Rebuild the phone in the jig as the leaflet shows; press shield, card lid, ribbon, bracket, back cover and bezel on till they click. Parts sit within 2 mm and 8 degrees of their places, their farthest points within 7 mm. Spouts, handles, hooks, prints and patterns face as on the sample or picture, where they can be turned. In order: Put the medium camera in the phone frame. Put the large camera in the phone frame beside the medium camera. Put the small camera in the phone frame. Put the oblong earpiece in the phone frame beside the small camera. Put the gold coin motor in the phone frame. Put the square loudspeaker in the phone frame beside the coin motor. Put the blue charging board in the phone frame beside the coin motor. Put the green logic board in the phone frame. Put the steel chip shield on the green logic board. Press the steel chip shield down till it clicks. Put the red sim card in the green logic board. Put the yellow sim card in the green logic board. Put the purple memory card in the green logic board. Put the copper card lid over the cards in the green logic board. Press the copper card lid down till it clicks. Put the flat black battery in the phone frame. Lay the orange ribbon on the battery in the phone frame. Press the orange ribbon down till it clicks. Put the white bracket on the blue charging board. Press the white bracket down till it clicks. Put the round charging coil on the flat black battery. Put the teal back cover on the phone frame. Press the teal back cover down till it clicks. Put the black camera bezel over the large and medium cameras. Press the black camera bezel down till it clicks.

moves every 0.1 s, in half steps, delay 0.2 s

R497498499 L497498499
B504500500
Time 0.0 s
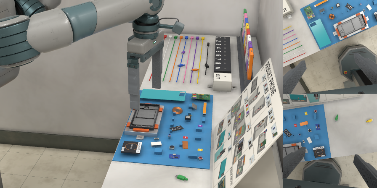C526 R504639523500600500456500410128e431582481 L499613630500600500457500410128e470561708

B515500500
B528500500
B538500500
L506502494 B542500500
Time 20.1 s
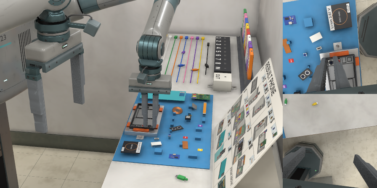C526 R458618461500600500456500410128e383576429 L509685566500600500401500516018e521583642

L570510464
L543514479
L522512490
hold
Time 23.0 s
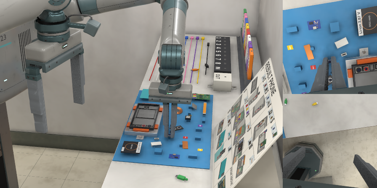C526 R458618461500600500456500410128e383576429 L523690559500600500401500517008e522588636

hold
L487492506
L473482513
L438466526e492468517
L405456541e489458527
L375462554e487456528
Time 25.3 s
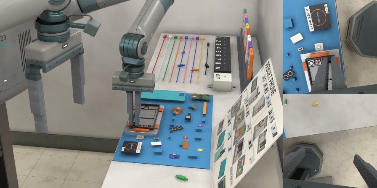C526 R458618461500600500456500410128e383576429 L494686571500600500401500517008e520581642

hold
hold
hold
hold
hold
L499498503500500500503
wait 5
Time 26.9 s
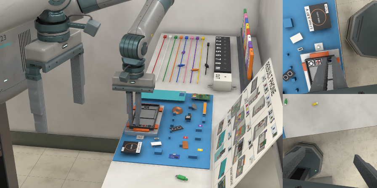C526 R458618461500600500456500410128e383576429 L494686571500600500401500517011e520581642

L499490503500500500514
L499492503
hold
hold
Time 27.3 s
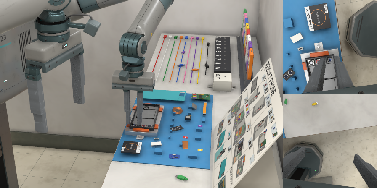C526 R458618461500600500456500410128e383576429 L494685571500600500401500517025e520580643

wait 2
L502498506499500498475
L503500508
L503500508
hold
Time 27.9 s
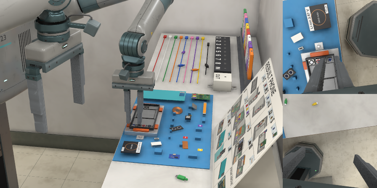C526 R458618461500600500456500410128e383576429 L494685571500600500401500517000e520580643

hold
L499500503
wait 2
L499504503
L498508504
L497510502
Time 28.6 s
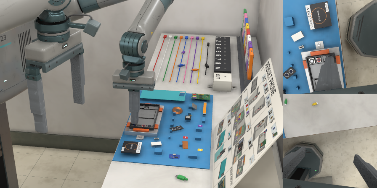C526 R458618461500600500456500410128e383576429 L495685572500600500401500517000e520580644

L497508502
L498506501
hold
L501500502
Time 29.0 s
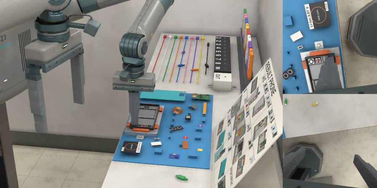C526 R458618461500600500456500410128e383576429 L495686572500600500401500517000e520581644

hold
L503498501
L504498499
hold
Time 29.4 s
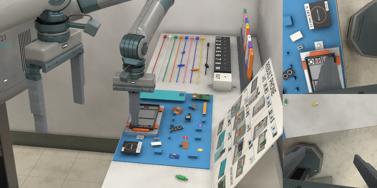C526 R458618461500600500456500410128e383576429 L495687572500600500401500517000e520582644

L504500499
hold
hold
L499498503
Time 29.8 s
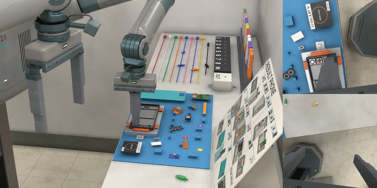C526 R458618461500600500456500410128e383576429 L496687572500600500401500517000e520582644

L497496502
L495490503
L494486502
L492486498e497488492
L491490497
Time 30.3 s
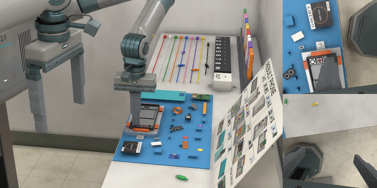C526 R458618461500600500456500410128e383576429 L495686572500600500401500517000e520581644

L491494497
L494496499500500500525
hold
hold
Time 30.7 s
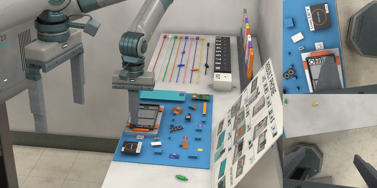C526 R458618461500600500456500410128e383576429 L494685571500600500401500517006e520580643

hold
L498498501
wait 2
L507496496500496500497
L522494486500492500500
L551492464500484500500
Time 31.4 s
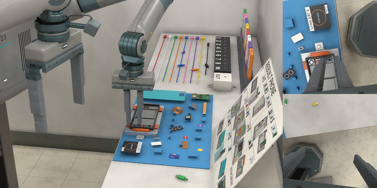C526 R458618461500600500456500410128e383576429 L494685571500600500401500517022e520580642

L579496446500476500500
L590504436500472500500e505516456
L585514439500472500500e505520453
L561524458
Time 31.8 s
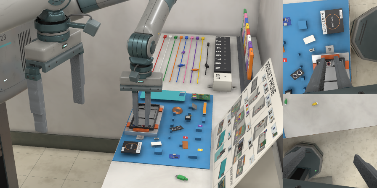C526 R458618461500600500456500410128e383576429 L504684564500600501400500506022e520581639

L535528477499488498500
L514524493
L504518499499498498500
hold
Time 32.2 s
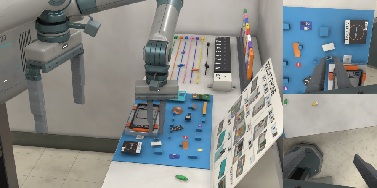C526 R458618461500600500456500410128e383576429 L512688558500600501400500497022e521584634

hold
hold
hold
L498504501
L498510501
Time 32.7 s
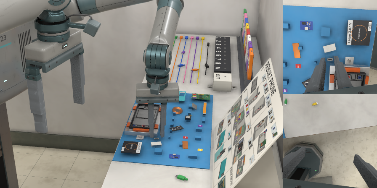C526 R458618461500600500456500410128e383576429 L512690558500600500400500497022e521585634

L498514501
L498514501
L498510501
L498508501
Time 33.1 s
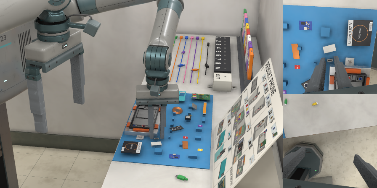C526 R458618461500600500456500410128e383576429 L512691558500600500400500497022e521586633

hold
L499502503500498500500
hold
L499498503500498500487
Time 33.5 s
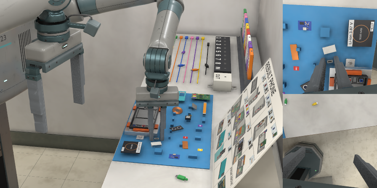C526 R458618461500600500456500410128e383576429 L512693558500600500400500497022e522587633

hold
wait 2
L498498501500500500494
hold
hold
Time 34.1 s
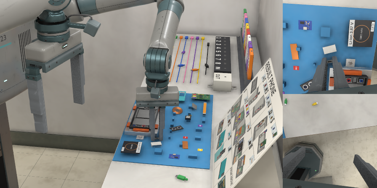C526 R458618461500600500456500410128e383576429 L512693558500600501400500496014e522587633

L498490501
L498480504
L498462504
L496450505500496500500
L491452508500480500500e492468510
L485464514500462500500e492470510
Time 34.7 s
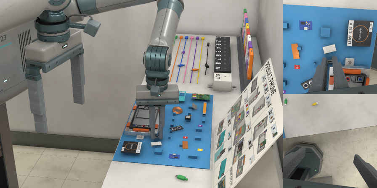C526 R458618461500600500456500410128e383576429 L512689558500600500400500496014e521585634

L475480521500438500500e493474512
L468490528500420500500e494478513
L463496531500406500500e494480513
L463496534500402500500e494482513
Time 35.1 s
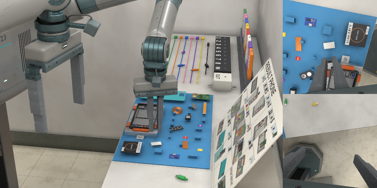C526 R458618461500600500456500410128e383576429 L510684560500600500403500474014e520580636

L463498534500400500500e494482513
L463498534500400500500e494482513
L462498533500400500500e494484513
L463498531498404501500e493484512
